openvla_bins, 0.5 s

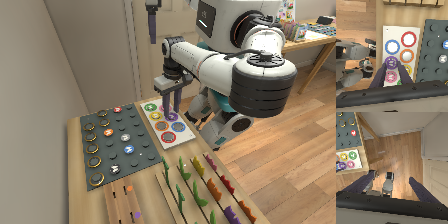R -76 -367 793, -2 75 66, -14 -66 74, 128. L 15 -1 663, -2 74 67, -80 39 -46, 39. Base. Camera 1285, 2 -75 -67

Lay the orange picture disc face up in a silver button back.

128 128 128 128 128 128 255 65 137 106 126 175 171 99 128 128 128
